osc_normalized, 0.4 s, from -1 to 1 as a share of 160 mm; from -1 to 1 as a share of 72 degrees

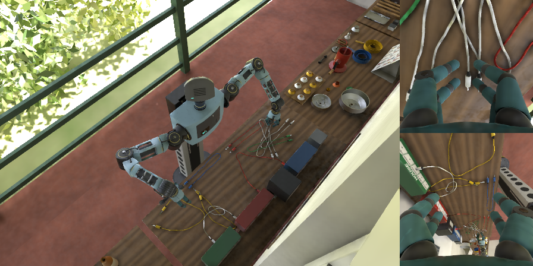R 298 -408 1137, 4 26 -96, -98 17 0, 89, tips 19 -53 131, 19 52 131, -19 52 131, -19 -52 131. L 280 498 832, 2 -5 -100, -93 -37 0, 22, tips 19 19 131, 19 -19 131, -19 -19 131, -19 19 131. Base. Camera 775 -660 2594, -40 35 -85, 71 70 -5

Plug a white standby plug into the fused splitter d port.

[0.000, 0.000, 0.000, 0.000, 0.000, 0.000, -0.60, 0.000, 0.000, 0.000, 0.000, 0.000, 0.000, 0.000, 0.000, 0.000, 0.000, 0.000, 0.000, 0.002, 0.004, -0.069, 0.000, 0.001, -0.003, 0.59, 0.000, 0.000, 0.000, 0.000, 0.000, 0.000, 0.000, 0.000, 0.000, 0.000, 0.000, 0.000, 0.000, 0.000, 0.000]
